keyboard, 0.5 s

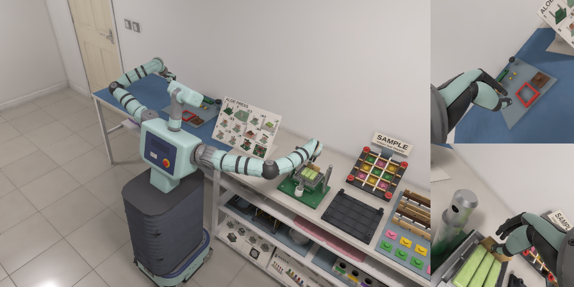R 569 1085 1273, 0 100 4, 62 -3 78, 18, tips 12 24 105, 20 55 105, 5 54 105. L -264 926 1834, 0 100 0, -70 0 -72, 1, tips 13 -29 104, 13 -49 105, 6 -37 62. Base. Camera 1240, 2 61 79, 100 -3 0

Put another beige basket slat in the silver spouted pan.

R> a14 r109 w15 q10 j2 L> x1
